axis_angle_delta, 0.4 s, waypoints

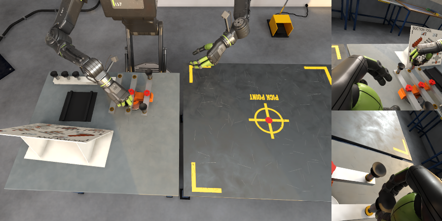R 569 19 159, 5 1 -100, 51 86 4, 21, tips 15 28 124, 24 63 125, 6 64 125, -10 43 56, -22 42 51. L 406 336 293, -13 -81 -57, -99 16 0, 44, tips 15 -17 124, 24 -76 125, 7 -76 125, -10 -40 66, -21 -39 60. Base. Camera 1013 252 965, -45 -4 -89, -4 100 -3

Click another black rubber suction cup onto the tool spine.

right position: 0.4 -0.1 -0.7; rotation: -0.32 -0.02 -0.95 0.4; gripper: 0.6; thumb: 0.3 1.9 -0.6; index: -0.2 -1.1 -0.3; middle: 0.0 -0.8 -0.3; ring: 0.0 0.0 0.0; little: 0.1 -0.1 0.2
left position: 0.0 0.0 0.0; rotation: 0.28 0.00 -0.96 0.5; gripper: 4.3; thumb: 0.0 -0.1 0.0; index: 0.0 0.0 0.0; middle: 0.0 0.0 0.0; ring: 0.0 0.0 0.0; little: 0.0 0.0 0.0
base: 0.0 0.0 0.0
